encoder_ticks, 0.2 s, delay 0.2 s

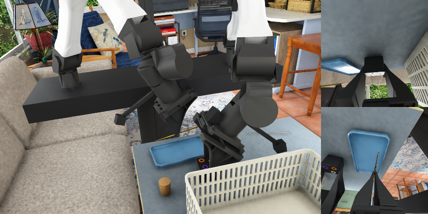R joints 38 32 104 27 67 -54, 370 -14 810, -3 48 -88, -100 -8 -2, 3. L joints 23 54 75 38 51 -69, 491 38 779, -8 -65 -76, 99 -12 0, 44. Camera 907 -135 1163, -88 14 -46, 20 98 -8
2480,2409,3232,2354,2808,1439,3,2307,2659,2904,2479,2630,1259,44

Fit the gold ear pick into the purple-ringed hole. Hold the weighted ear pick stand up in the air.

2480,2409,3232,2354,2808,1439,0,2306,2661,2907,2473,2628,1259,60
